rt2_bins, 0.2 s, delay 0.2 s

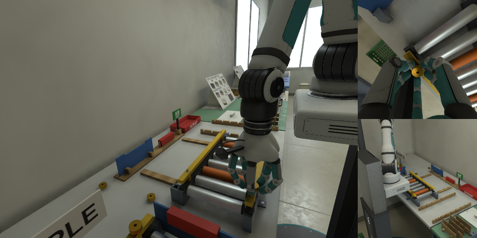R 243 331 106, 0 0 -100, 1 -100 0, 31, tips 0 -22 146, 22 -7 146, 15 19 147, -14 19 146, -22 -7 146. Base. Camera 192 740 421, 51 -80 -31, -85 -51 -8

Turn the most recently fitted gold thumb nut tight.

0 128 128 128 129 129 210 200 128 128 128 128 128 128 128 128 128 128 128 128 129 128 128 128 128 128
